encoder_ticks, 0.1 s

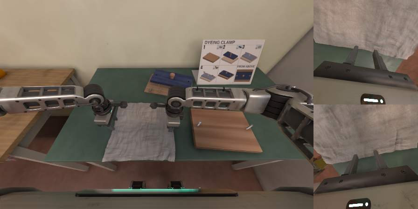R joints 65 29 -92 108 65 -84 -7, 357 -68 43, 0 0 -100, 100 -4 0, 46. L joints 75 54 -104 114 -109 70 -28, 366 218 43, -1 0 -100, -100 3 1, 44. Torso joints 454. Base. Head 0 52. Camera 115 0 520, 62 0 -79, 0 -100 0
2787,2374,1001,3274,2786,1097,1969,46,2904,2666,865,3343,809,2848,1731,44,454,0,0,2048,2047,2640

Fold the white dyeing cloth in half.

2764,2363,985,3244,2761,1123,1950,46,2872,2650,855,3332,768,2823,1764,44,454,0,0,2048,2047,2640
